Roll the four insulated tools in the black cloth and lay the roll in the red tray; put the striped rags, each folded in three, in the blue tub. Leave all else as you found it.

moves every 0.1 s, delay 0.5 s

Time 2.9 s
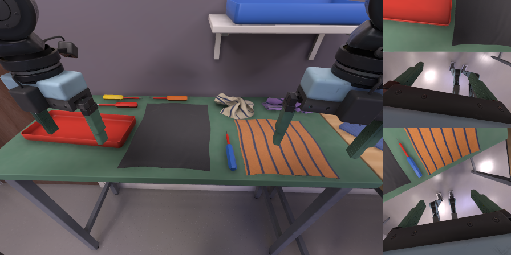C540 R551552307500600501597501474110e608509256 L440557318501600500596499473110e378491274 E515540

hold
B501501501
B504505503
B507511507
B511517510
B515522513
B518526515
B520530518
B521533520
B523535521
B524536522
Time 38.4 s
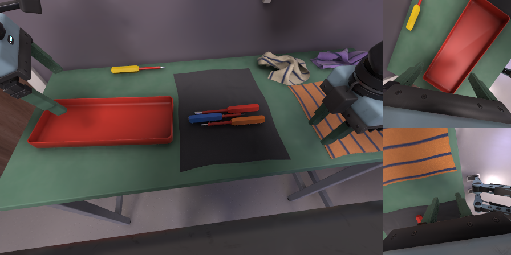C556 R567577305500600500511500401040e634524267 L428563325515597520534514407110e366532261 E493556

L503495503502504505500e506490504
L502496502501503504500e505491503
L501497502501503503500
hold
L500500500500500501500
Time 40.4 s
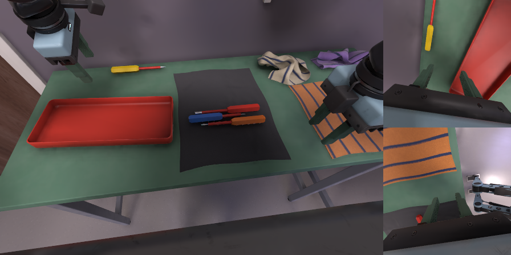C556 R567576305500600500511500401040e634524267 L435566349496595530511530405064e382522277 E493556

L500519522499500500500
L500513514
L500507507
L500502502500500500497
hold
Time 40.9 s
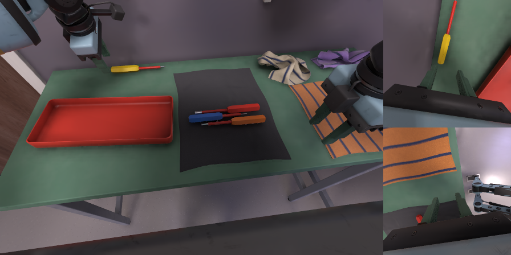C556 R567576305500600500511500401040e634524267 L437577368497595532511532406047e393528286 E493556

hold
hold
hold
L500503501499500500500
L501505502498500500497
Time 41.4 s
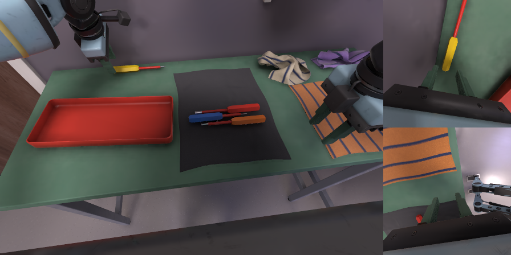C556 R567576305500600500511500401040e634524267 L437582373497595531511531406044e399532290 E493556

L502509504497500500500
L503511505496500499500
L503513505495500499500e517503508
L502512505495500499497
L502509504497500500500
L502507502498500500490
L501504502
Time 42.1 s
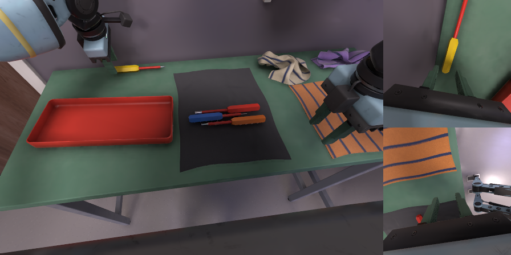C556 R567576305500600500511500401040e634524267 L437585374497596527511527404041e402533291 E493556

hold
L499501501
L500501500500500500496
hold
L500500500500500500476
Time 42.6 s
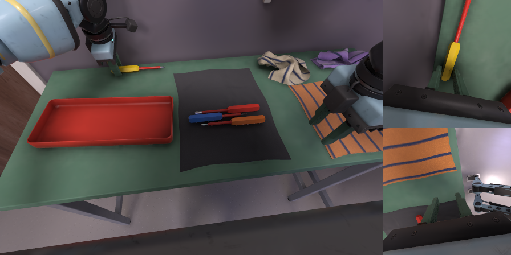C556 R567576305500600500511500401040e634524267 L439590377498598521511521403028e409535294 E493556

L500500500
hold
hold
L500493499501500500500
L501485496502500500500
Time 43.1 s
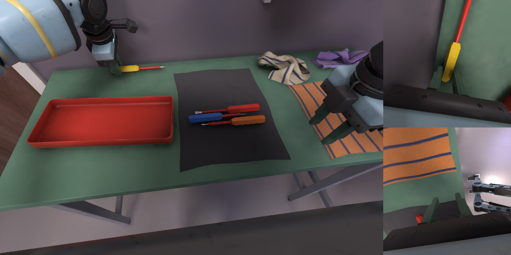C556 R567576305500600500511500401040e634524267 L438591377498598521511521403022e410536294 E493556

L504475491504500501500
L510471485504500501500
L520476479503500500500
L528487475e492490496
L532495472499500500500e498491498
L533497471498500500500
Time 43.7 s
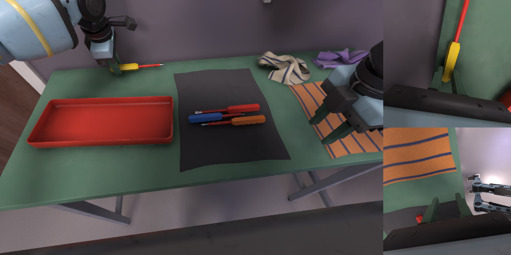C556 R567576305500600500511500401040e634524267 L439588376497597522511522403021e408534294 E493556

L535497472498500499500
L534499472
L534498472498500500500
L534498472498501500500
L534498471498501500500e512494504
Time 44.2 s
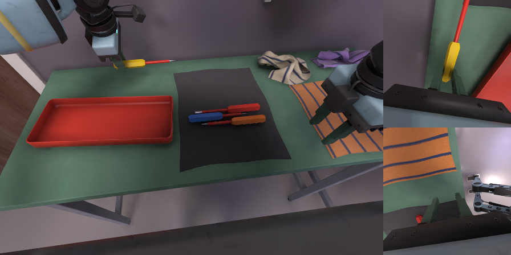C556 R567576305500600500511500401040e634524267 L450578364497596526511527404021e402528291 E493556

L534498471498500499500e513493504
L534498471
L533499471499500500500
L532501471
L532503470
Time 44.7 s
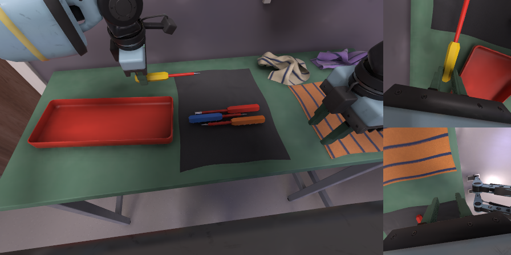C556 R567577305500600500511500401040e634524267 L468578348497597523511524403021e406527292 E493556

L532504469
L531506469e523498505
L529509471e523499504
L526513474e521505504
L515515485e514508503
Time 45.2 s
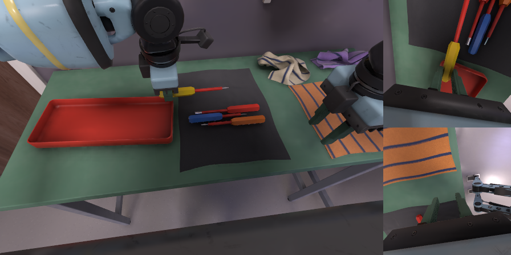C556 R567576305500600500511500401040e634524267 L485577332497598521511522403021e414524295 E493556

L505516495e505509502
Re500499500 L500511501e500505501
L500506501
L500504501
L500508500
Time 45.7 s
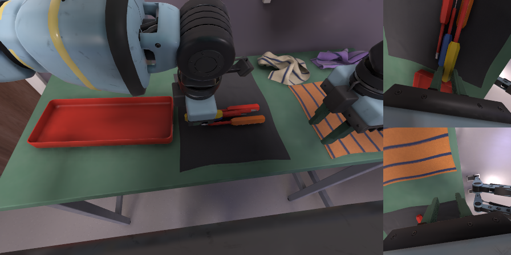C556 R567576305500600500511500401040e634524267 L501581316497598521511521403021e426525297 E493556

L500507501
L500507501
L499505500
L499503500
L500502500
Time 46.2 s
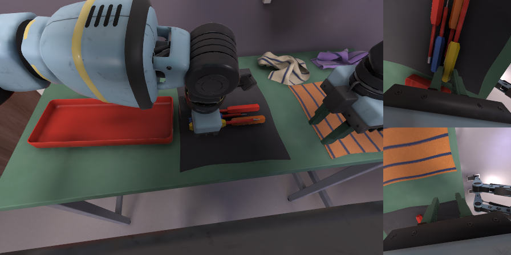C556 R567577305500600500511500401040e634524267 L502587315498598521511521403021e427528298 E493556

hold
hold
hold
L500500499500500500510
L500500498500500500507
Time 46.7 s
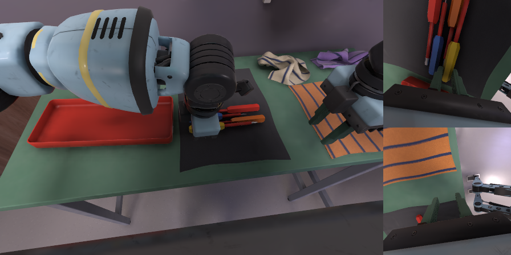C556 R567576305500600500511500401040e634524267 L502590315498598521511521403021e427530298 E493556

hold
hold
hold
hold
hold
R495501499 L500494499
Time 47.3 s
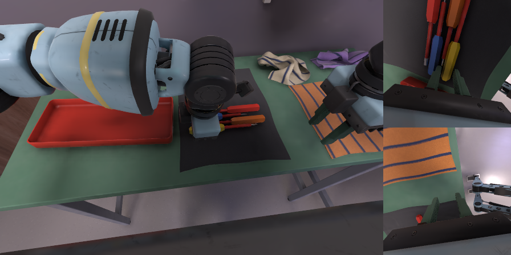C556 R567576305500600500511500401040e634524267 L502590314498598521511521403028e427530298 E493556

R488502498500500500495 L500487497500500500503
R480504496 L500480490498500499500
R473506494500500500491 L499478481494500499500
R470507493 L498484472490500499500
R470510494 L496495466488500499500e494499499
R475516495 L496508468489500499500
R482521496e485501517 L498516475491500499500
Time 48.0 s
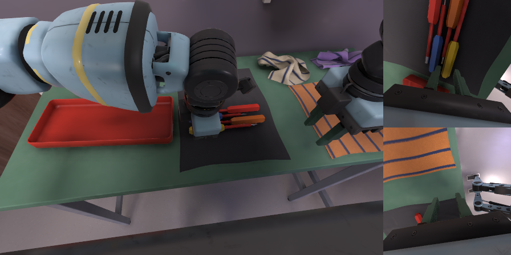C556 R563577305500600500511500401035e633523269 L502587313498598520511520403031e427528298 E493556

R490520498e492502510 L500518485
R496514500 L500515494
R499507500 L500509498
hold
hold
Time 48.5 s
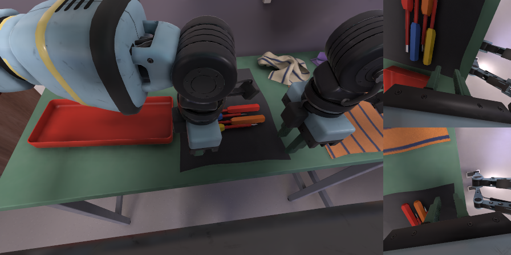C556 R549584302500600500511500401031e624521282 L501584298499600503511503401031e424527297 E493556

R500501500
R500502500 L500502500
R500503501 L500504500
R500504501 L500505501
R500505501 L500505501
R500505501 L500505500
